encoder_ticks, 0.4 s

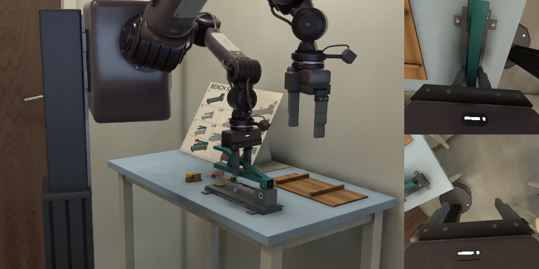R joints -15 127 25 128 -70 31 147, 376 -291 290, 0 0 -100, 0 -100 0, 110. L joints 96 32 -115 117 -67 -6 -77, 376 103 86, 0 -1 -100, -94 -34 0, 27. Torso joints 761. Base. Camera -126 -1305 506, 26 94 -21, 96 -26 0
1876,3498,2330,3507,1256,2399,3723,110,3138,2411,735,3376,1286,1984,1168,27,761,0,0,2048

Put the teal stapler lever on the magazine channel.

1876,3498,2330,3507,1256,2399,3723,110,3132,2410,732,3372,1290,1978,1165,0,761,0,0,2048
